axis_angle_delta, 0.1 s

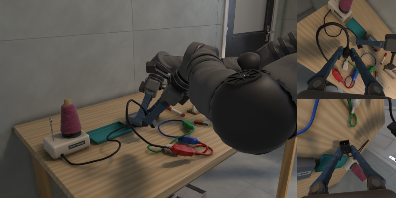R 699 29 835, 15 61 -78, -39 76 53, 25. L 599 128 916, 64 -17 -75, 7 -96 27, 23. Camera 291 784 1218, 41 -85 -32, -90 -43 -2

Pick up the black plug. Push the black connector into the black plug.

right position: -0.9 0.2 0.5; rotation: 0.36 0.78 -0.52 8.7; gripper: 0.0
left position: -1.6 -0.9 1.3; rotation: 0.40 -0.76 -0.51 11.8; gripper: 0.0
